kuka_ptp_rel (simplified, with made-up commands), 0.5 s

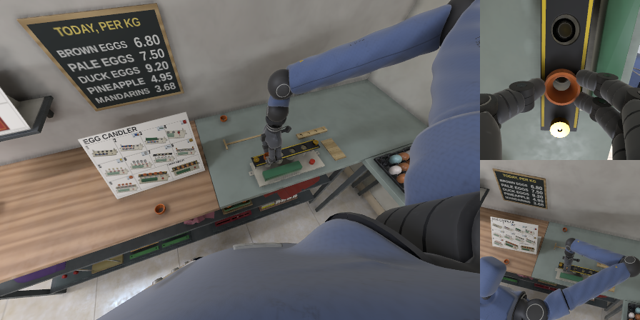R joints 100 49 -123 126 -66 -9 -22, 569 -275 95, -1 -1 -100, -100 -8 1, 34, tips 0 -28 176, 15 28 178, -15 28 178. Torso joints 806. Base. Head -14 56. Camera 125 -24 789, 54 -13 -83, -25 -97 0

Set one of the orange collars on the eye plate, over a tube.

GRIP(45.0)
SET_thumb({thumb_x 0.0, thumb_y -12.3, thumb_z 1.5})
SET_index({index_x 0.0, index_y 10.4, index_z 1.3})
SET_middle({middle_x 0.0, middle_y 12.3, middle_z 1.3})
